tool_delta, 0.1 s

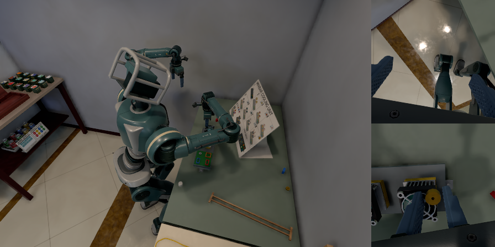R 117 909 949, 0 100 0, 8 0 100, 28. L -73 731 1177, 0 100 0, 51 0 -86, 110. Base. Camera 1011, -2 69 72, 100 2 0

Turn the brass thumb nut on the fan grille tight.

R500500500501500443500 L500500500 B500500500
